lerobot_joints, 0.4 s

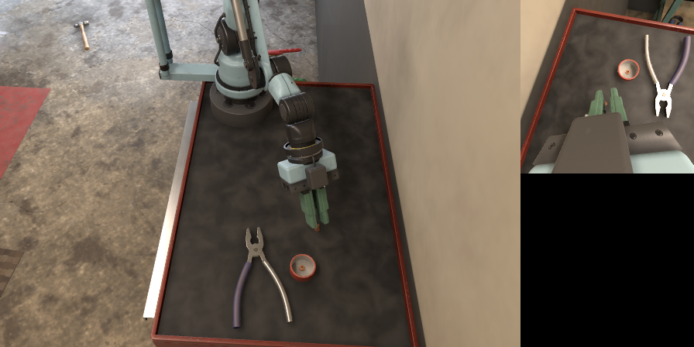R joints -25 12 147 0 55 0, 370 174 70, 52 24 -82, 43 -90 1, 14. Camera 776 87 747, -60 -3 -80, -5 100 0
{"j1.pos": -25.4, "j2.pos": 11.5, "j3.pos": 147.0, "j4.pos": -0.3, "j5.pos": 55.1, "j6.pos": 0.1, "grip.pos": 15}

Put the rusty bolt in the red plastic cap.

{"j1.pos": -27.3, "j2.pos": 11.5, "j3.pos": 150.3, "j4.pos": -0.5, "j5.pos": 55.1, "j6.pos": 0.4, "grip.pos": 15}
